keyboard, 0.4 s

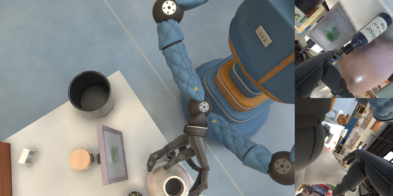R 93 856 -30, -69 18 -70, 71 0 -70, 87, tips 17 -5 124, 28 99 125, 6 99 125, -17 99 121. L 86 964 -15, -1 0 -100, 100 -1 -1, 96, tips 17 36 107, 32 -130 106, 6 -131 107, -20 -131 104. Camera 1127, -1 97 25, 100 1 0

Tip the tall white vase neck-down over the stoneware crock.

R> a20 f5 s20 L> a8 s28
